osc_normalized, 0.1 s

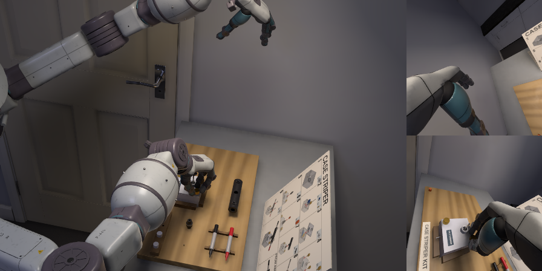R 773 -58 97, 3 2 -100, 87 48 4, 11, tips 21 42 153, 34 73 154, 9 73 154. L 939 195 477, -16 34 -93, -99 -4 16, 119, tips 21 14 152, 30 -130 154, 6 -130 154. Base. Camera 548 -1090 1157, 17 76 -63, 98 -17 6

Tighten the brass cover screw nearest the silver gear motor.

[0.000, 0.000, 0.000, 0.000, 0.000, -0.063, 0.82, 0.000, 0.000, 0.000, 0.000, -0.007, 0.000, 0.000, 0.013, 0.000, 0.000, 0.000, 0.000, 0.000, 0.000, 0.000, -1.00, 0.000, 0.000, 0.000, 0.000, 0.000, 0.000, 0.000, 0.000, 0.000, 0.000, 0.000, 0.000]
